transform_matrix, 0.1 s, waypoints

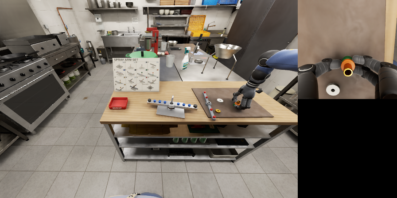R 768 -601 868, 0 0 -100, -100 8 0, 24, tips 0 -25 158, 15 22 160, -15 22 160. Base. Camera 140 2 1410, 75 9 -65, 12 -99 -1
matrix: -0.077 -0.997 -0.002 0.768 -0.997 0.077 0.002 -0.601 -0.002 0.002 -1.000 0.868; gripper: 0.024; thumb: 0.000 -0.025 0.158; index: 0.015 0.022 0.160; middle: -0.015 0.022 0.160
base: 0.000 0.000 0.000

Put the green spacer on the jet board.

matrix: -0.068 -0.998 0.001 0.768 -0.998 0.068 0.002 -0.601 -0.002 -0.001 -1.000 0.867; gripper: 0.028; thumb: 0.000 -0.028 0.157; index: 0.015 0.024 0.160; middle: -0.015 0.024 0.160
base: 0.000 0.001 0.000
